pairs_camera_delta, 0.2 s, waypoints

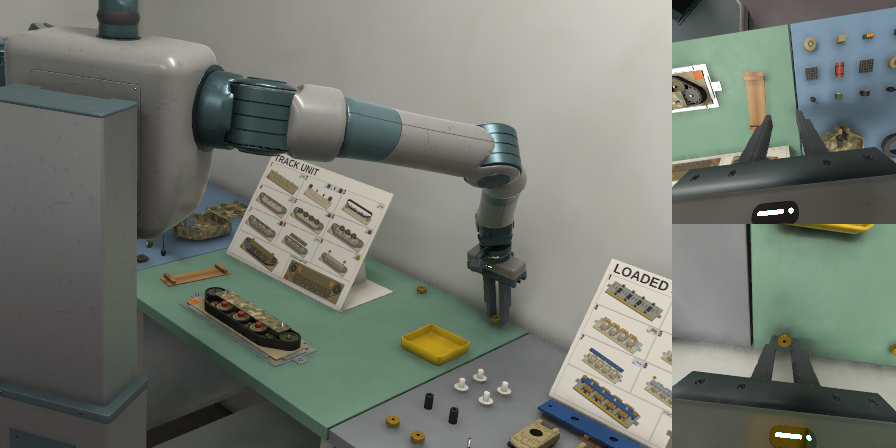R 375 210 1918, 13 84 52, -68 -30 66, 25. L -380 -13 2058, -8 93 35, -70 -30 65, 44. Base. Camera 1658, 8 -93 -35

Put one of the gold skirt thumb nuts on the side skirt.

R: position x=-2 y=-40 z=-18 rotation rx=-0.1 ry=+0.0 rz=+0.1 grip=-25 | L: position x=+0 y=+0 z=+0 | base forward=+0 left=+0 turn_left=+0.0
